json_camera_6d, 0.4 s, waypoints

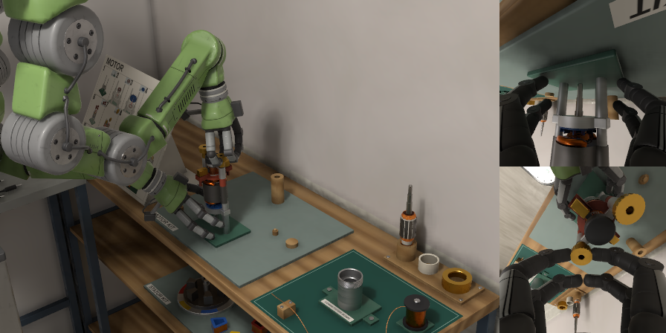R -44 -13 1601, 20 88 42, 19 -46 87, 19, tips 18 -18 131, 18 16 130, -18 8 127, -18 -8 127. L -88 119 1704, 78 51 37, -13 -43 89, 92, tips 18 54 146, 18 -55 147, -18 -54 147, -18 54 147. Base. Camera 927, -5 -89 -46
{"right": {"position": [-0.044, -0.013, 1.601], "rotation": [-0.962, 0.096, 0.256, 0.185, -0.459, 0.869], "gripper": 0.019, "thumb": [0.018, -0.018, 0.131], "index": [0.018, 0.016, 0.130], "middle": [-0.018, 0.008, 0.127], "ring": [-0.018, -0.008, 0.127]}, "left": {"position": [-0.088, 0.119, 1.704], "rotation": [-0.614, 0.743, 0.267, -0.135, -0.432, 0.892], "gripper": 0.092, "thumb": [0.018, 0.054, 0.146], "index": [0.018, -0.055, 0.147], "middle": [-0.018, -0.054, 0.147], "ring": [-0.018, 0.054, 0.147]}, "base": [0.000, 0.000, 0.000]}

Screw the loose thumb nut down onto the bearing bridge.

{"right": {"position": [-0.051, -0.006, 1.589], "rotation": [-0.460, -0.238, 0.855, 0.880, -0.254, 0.402], "gripper": 0.004, "thumb": [0.018, -0.016, 0.130], "index": [0.018, 0.012, 0.129], "middle": [-0.018, 0.012, 0.129], "ring": [-0.018, -0.011, 0.129]}, "left": {"position": [-0.091, 0.131, 1.711], "rotation": [-0.632, 0.723, 0.280, -0.141, -0.463, 0.875], "gripper": 0.104, "thumb": [0.018, 0.053, 0.147], "index": [0.018, -0.066, 0.146], "middle": [-0.018, -0.054, 0.147], "ring": [-0.018, 0.054, 0.147]}, "base": [0.000, 0.000, 0.000]}
